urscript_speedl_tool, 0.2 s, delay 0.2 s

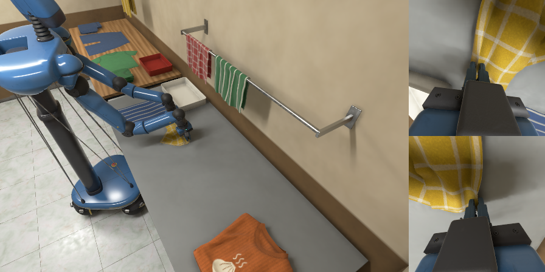R -120 1103 1115, 18 98 10, 85 -20 49, 9. L -204 1105 1284, 20 97 12, -84 24 -48, 9. Base. Camera 1133, -1 70 72, 100 1 0

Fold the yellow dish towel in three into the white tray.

speedl(in_tool([0.000, 0.000, 0.000, 0.00, 0.00, 0.00]), a=5) # right
rq_move(243) # right
speedl(in_tool([0.000, 0.000, 0.000, 0.00, 0.00, 0.00]), a=5) # left
rq_move(255) # left
set_base([0.000, 0.000, 0.00])
